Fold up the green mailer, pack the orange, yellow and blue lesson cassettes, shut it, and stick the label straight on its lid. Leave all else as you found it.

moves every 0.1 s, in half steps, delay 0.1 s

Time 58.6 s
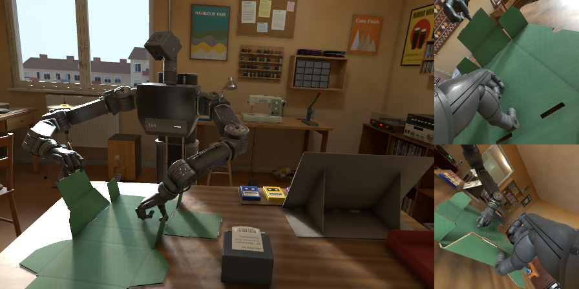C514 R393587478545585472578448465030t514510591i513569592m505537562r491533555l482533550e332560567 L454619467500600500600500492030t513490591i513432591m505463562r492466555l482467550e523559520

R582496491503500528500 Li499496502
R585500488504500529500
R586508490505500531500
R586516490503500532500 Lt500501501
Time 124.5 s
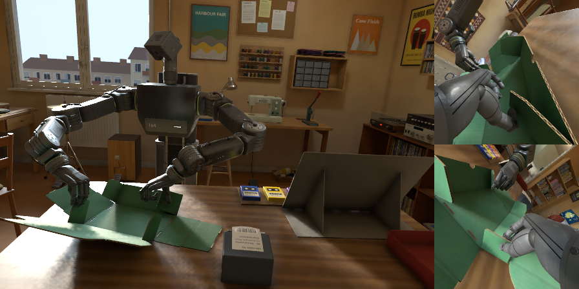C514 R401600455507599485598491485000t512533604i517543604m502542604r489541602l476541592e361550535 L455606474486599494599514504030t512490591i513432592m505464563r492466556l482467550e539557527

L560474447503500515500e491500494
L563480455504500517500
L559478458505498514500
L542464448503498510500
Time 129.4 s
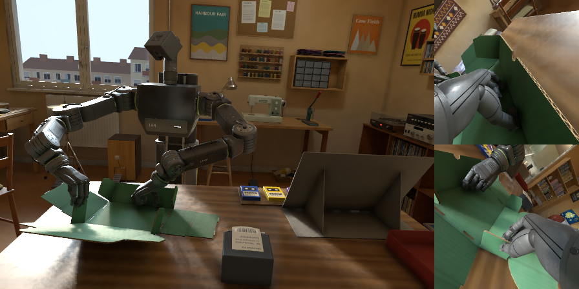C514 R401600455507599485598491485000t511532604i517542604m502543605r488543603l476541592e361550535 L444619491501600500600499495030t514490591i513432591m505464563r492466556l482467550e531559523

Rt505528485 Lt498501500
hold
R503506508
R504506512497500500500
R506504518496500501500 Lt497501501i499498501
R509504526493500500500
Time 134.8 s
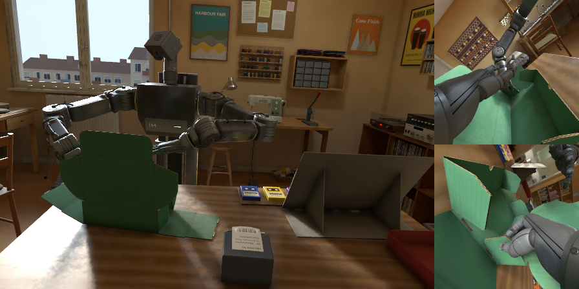C514 R406606473504593465599492491000t512534604i517544605m502542605r490542601l476541592e343553550 L457578484466594500594534500041t559428573i528378579m504371586r481380584l459399573e550549532

Lm500497496
Rr500501501 L513518505496500508500t499499500
Rt505526487r501498500l498498499 L533546511491498519500i501498497
L553576519485494530500
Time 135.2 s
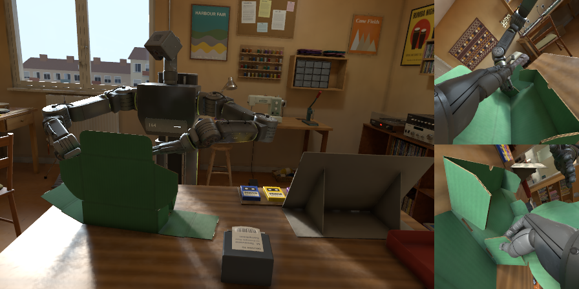C514 R406606473505593465599492491000t512534604i517544605m502542605r489543601l476541592e343553550 L458581485462593499593538499039t558426573i528380581m505370584r480376578l459397570e552552534

L567596521482492537500
L567600521482492537500
L558592520484492533500
L542566514487494524500e507548541
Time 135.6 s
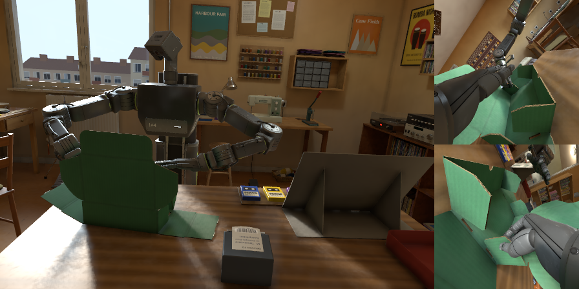C514 R406606473504594465599492491000t512533604i517544605m502542605r490542601l476541591e343553550 L467594487446584489584554499039t558426573i529379581m505370584r480376578l459397570e558561545

L524538510
L512516503496498505500
hold
hold
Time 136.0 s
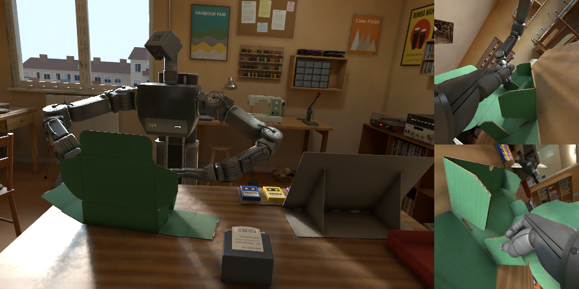C514 R406606473504594465599492491000t512534604i517544605m502542605r490542601l476541591e343553550 L471600489440578484579561498039t558426573i529379581m505370584r480376578l459397570e561567552

hold
L499514498509498499500
L497528495516496498500
L494538495520494498500
L495540493522494497500
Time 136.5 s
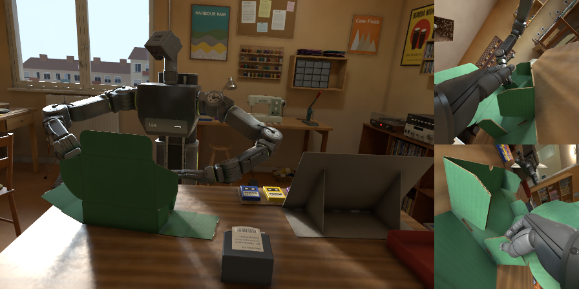C514 R406606473504594465599492491000t512534604i517544605m502542605r490542601l476541591e343553550 L470603488440579488580560502039t558426573i529379581m505370584r480376578l459397570e559568550

Rm502491495r500497499 L496536491516496498500
L497530485
L498520480
R501506502 L495510476
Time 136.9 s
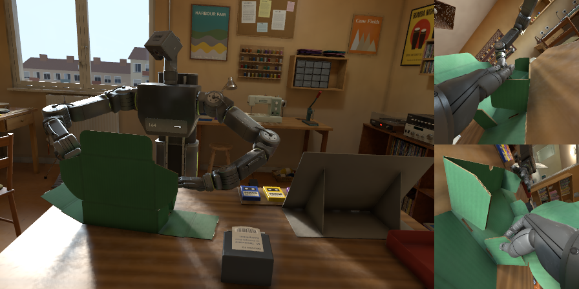C514 R406606473504594465599492491000t512533604i517544605m501542605r489541601l476541591e343553550 L469608486441581493580559509039t558426573i529379581m505370584r480376578l459397570e556570548

L495504472502502499500
L494502467504502499500
L493506466504504499500
L493508466504504499500t500501501e457502454
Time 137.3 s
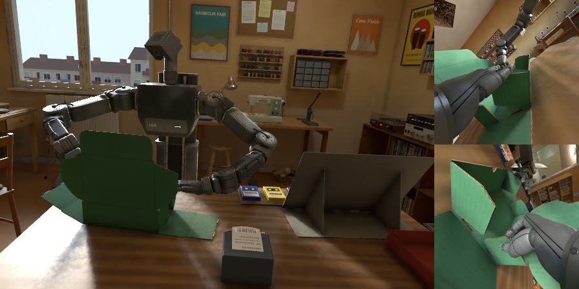C514 R406606473504594465599492491000t512533604i517544605m501542605r489541601l476541591e343553550 L468609482441581495580559509039t558426572i529379581m505370584r480376578l459397570e553571545

L493512466506506498500e453502455
L494514465506506498500t500502502
L494516467508506497500
L495518472509504499500t501504503
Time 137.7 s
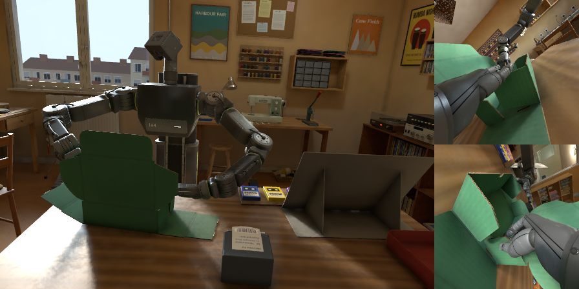C514 R406606473504594465599492491000t512533604i517544605m501542605r489541601l476541591e343553550 L467610476442581501581558509037t557424571i529379581m505370584r480376578l459397570e546571538

Rt505525488r501497498l497498500 L497520478509502499500
L498520484512502499500t502505504
L497520492515504497500t501505504
Rt505526487l502498499 L499518498517504496500t502506505
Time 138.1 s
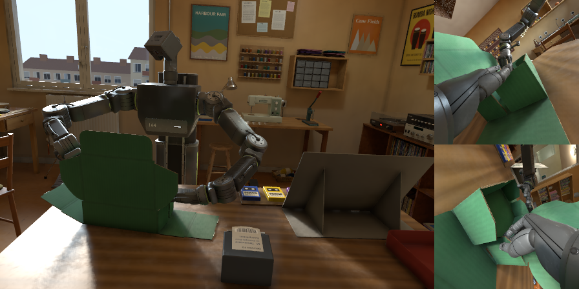C514 R406606473504594465599492491000t512533604i517543605m501542604r490541601l475541592e343553550 L466611472442581508581557511037t556424570i529379581m505369584r480376578l459397570e540572534

L499516506517506496500t502506505
L500514507516506498500t502506506
L500512507
Ri500482490l500499500 L502512506504504499500t502505506l500499499
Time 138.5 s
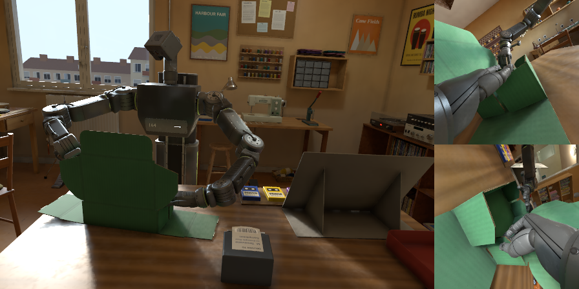C514 R406606473504594465599492491000t512533604i517544605m502542604r490541601l476541591e343553550 L466612472444581517583554514039t557425571i529379581m505369584r480376578l459396569e538571532

Lt500504505l499500499
Lt501504505
hold
Rl499500500 Ll499501500
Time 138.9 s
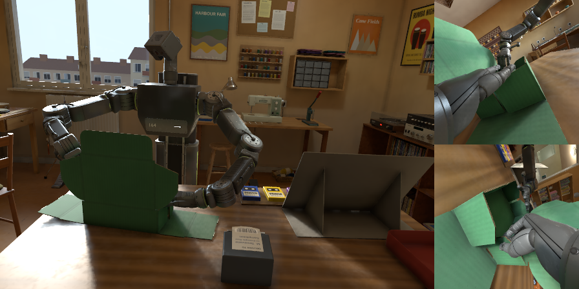C514 R406606473504594465599492491000t512533604i516543605m502542604r490541601l476541592e343553550 L466612473444581519583554514041t559428574i529379580m505369584r480376578l459395568e537571532

Rt505524489 Lt497501503
Rt502512495i500491496m502496498r500499499 L501514504504500499500t500504503
Rt500499500i500501500m500500501r500501500l501500500 L501516504507500500500
Rm500501500l500501500 L501516504509500499500t501504503
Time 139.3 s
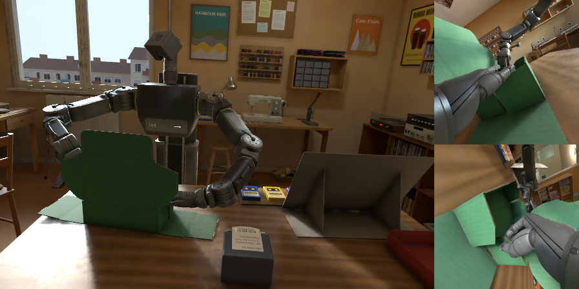C514 R406606473504594465599492491000t512532604i516544605m502542605r490542601l475541592e343553550 L466612473444580520583554514040t557426573i529379580m505369584r480376578l459396569e537571532

Rt500499500i500502500m499502500r500502500l500502500 Ll498501499
Rt500499500i500502500m499502499r500502500l500502500 L502516506l497501499
Rt500497500i500503500m499503500r500504500l500504500 Lt501503503l497502500
Rt500490500i500509500m499508500r500508501l500513500 Ll497502499
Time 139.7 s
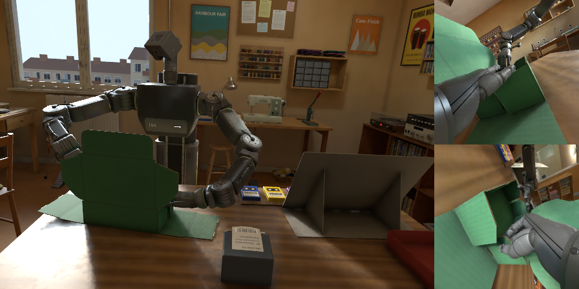C514 R406607473505594465599492490003t512530604i516547605m501545605r490544601l476544592e343553550 L466612473444580521583554515041t558427573i529379580m505369584r480376578l460395568e537571532

Rt501486500i501515500m501518501r499516501l500517500 Ll496502499
Rm501514501r500512501 Ll497502499
Rt500494500m501508500l501509500 Lt500503503l498500498
Rm502503500r501505500l501505500 Ll500501502
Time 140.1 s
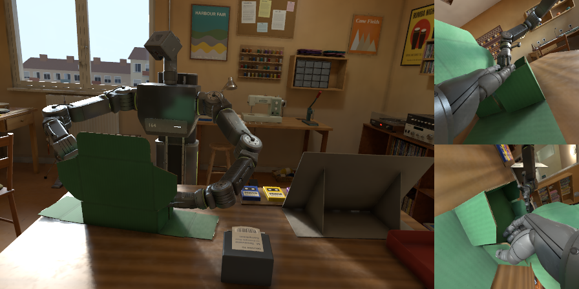C514 R406607473505594466599492490030t513518604i517560605m502560606r489558602l476559592e343553550 L466613473445580522583553516040t558426573i529378580m505369584r480376578l456396565e536571531

Rr500504500
Ri500500501 Ll501502504
R501496504 Ll501502505
R496488508 Ll501502505
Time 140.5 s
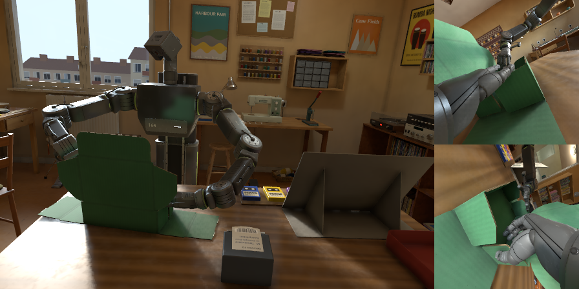C514 R406607473505594466599492490032t512517604i517562606m503562605r489562602l477563592e343553550 L466613473445580522583553516040t558426573i529378580m505369584r480376578l457395565e536571531

R490482514503502500500 Ll501503505
R489484523507504500500 Lt500504503l500504506
R493492532513506498500 L501514504
R499498543518508497500 Ll499504505
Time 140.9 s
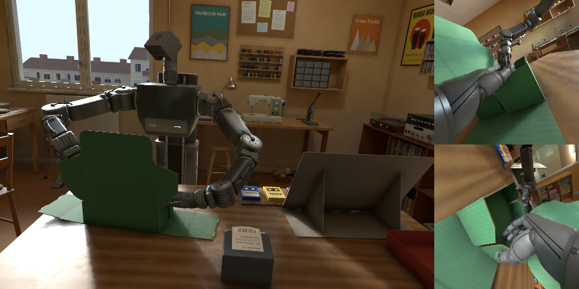C514 R404604475504594467599492489032t512517604i517562606m503562605r489562602l477563592e341552551 L466612473444580522583553515040t557426573i529378580m505369584r480376578l459395567e537571532

R508500549522508497500 Lt500503503
R514500544522508499500 Lt502504504
R525500531519506499500 Ll498504505
R536500513
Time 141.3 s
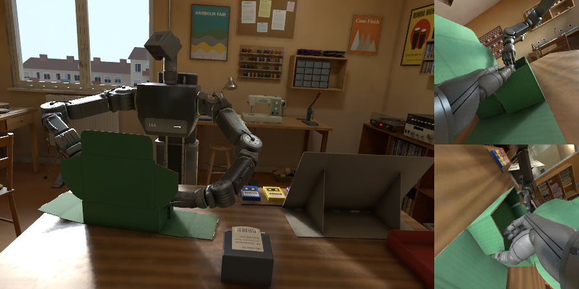C514 R405604483504598479598492483032t512517604i517562606m503562605r489562602l477563592e339550554 L466612473444580521583554515041t558427573i529378580m505369584r480376578l460395568e537571532

R548502502 Lt501503503
R554502496e526500471
R549502497 Lt500502502
R538500498 Lt501503502l497503502
